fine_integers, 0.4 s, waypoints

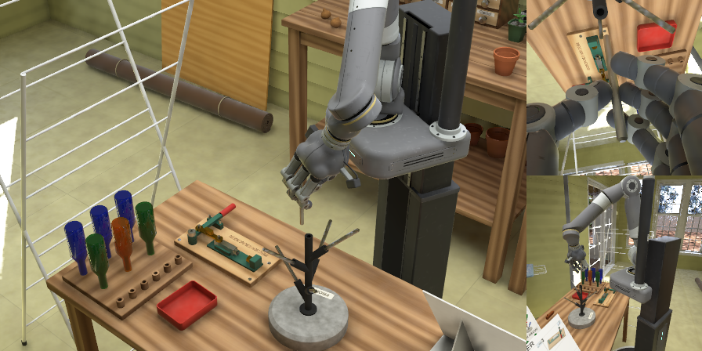R 362 225 405, 23 -35 -91, 95 27 14, 4, tips 0 -14 175, 30 5 176, 0 13 178, -30 4 176. Base. Camera 925 1433 1388, -30 -76 -58, -92 38 -3
36195,22500,40472,16691,21506,-1895,398,0,-1389,17453,3034,540,17633,0,1339,17835,-3034,350,17640,0,0,0

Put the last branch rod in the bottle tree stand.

35072,24114,39591,16191,21895,-1866,0,0,-823,17182,3034,574,17587,0,484,17525,-3034,338,17642,11,1,0
